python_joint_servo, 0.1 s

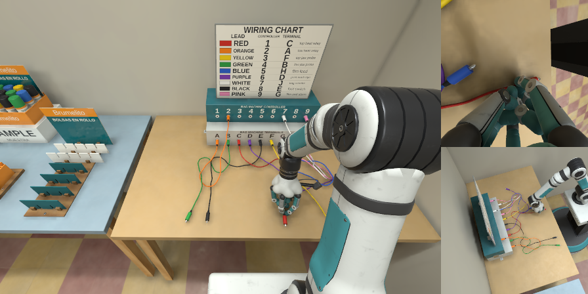R joints 5 19 125 -4 56 -116, 397 -48 857, -34 -3 -94, -38 92 10, 13, tips 0 25 105, 14 -5 150, 3 7 146, 3 -12 124, 23 9 79. Torso joints 608. Base. Head 0 45. Camera 24 187 1557, 71 0 -71, 0 -100 0
arm.servo_j([0.096, 0.329, 2.177, -0.078, 0.975, -2.023])
arm.gripper.move(0.013)
arm.move_thumb(0.000, 0.025, 0.105)
arm.move_index(0.014, -0.005, 0.150)
arm.move_middle(0.003, 0.007, 0.146)
arm.move_ring(0.003, -0.012, 0.124)
arm.move_little(0.023, 0.009, 0.079)
torso.move(0.608)
base.move(0.000, 0.000, 0.000)
head.move(0.001, 0.785)

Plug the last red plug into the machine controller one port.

arm.servo_j([0.098, 0.302, 2.175, -0.075, 1.003, -2.029])
arm.gripper.move(0.022)
arm.move_thumb(0.000, 0.028, 0.098)
arm.move_index(0.009, -0.003, 0.148)
arm.move_middle(0.007, 0.007, 0.147)
arm.move_ring(0.013, -0.016, 0.112)
arm.move_little(0.020, 0.007, 0.092)
